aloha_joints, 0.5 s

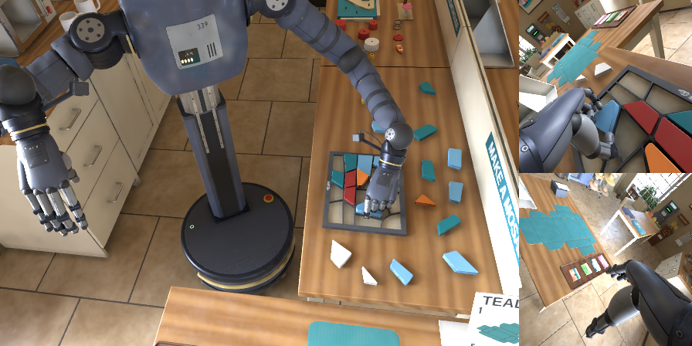R joints 59 68 -27 120 -109 97 -142, 481 -337 405, 0 0 -100, 100 0 0, 96, tips 15 -12 123, 21 106 124, 4 106 125, -13 107 122, -28 104 102. L joints 11 44 -17 84 75 -57 -47, 505 319 12, 1 -7 -100, -69 72 -5, 29, tips 16 -17 107, 16 -77 108, 6 -45 62, -10 -43 56, -22 -42 51. Torso joints 835. Base. Camera 1034 -128 978, -62 16 -76, 36 93 -9
[0.193, 0.761, -0.295, 1.475, 1.311, -0.991, -0.828, 0.30, 0.016, -0.017, 0.107, 0.016, -0.077, 0.108, 0.006, -0.045, 0.062, -0.010, -0.043, 0.056, -0.022, -0.042, 0.051, 1.033, 1.186, -0.477, 2.096, -1.910, 1.694, -2.475, 1.00, 0.015, -0.012, 0.123, 0.021, 0.106, 0.124, 0.004, 0.106, 0.125, -0.013, 0.107, 0.122, -0.028, 0.104, 0.102, 0.835, 0.000, 0.000, 0.000]

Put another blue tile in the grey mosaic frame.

[0.240, 0.758, -0.347, 1.469, 1.227, -1.033, -0.753, 0.14, 0.017, -0.024, 0.105, 0.017, -0.070, 0.106, 0.006, -0.045, 0.062, -0.010, -0.042, 0.056, -0.021, -0.042, 0.051, 1.035, 1.183, -0.479, 2.095, -1.912, 1.697, -2.474, 1.00, 0.015, -0.012, 0.123, 0.021, 0.106, 0.124, 0.004, 0.106, 0.125, -0.013, 0.107, 0.122, -0.028, 0.104, 0.102, 0.834, 0.000, 0.000, 0.000]
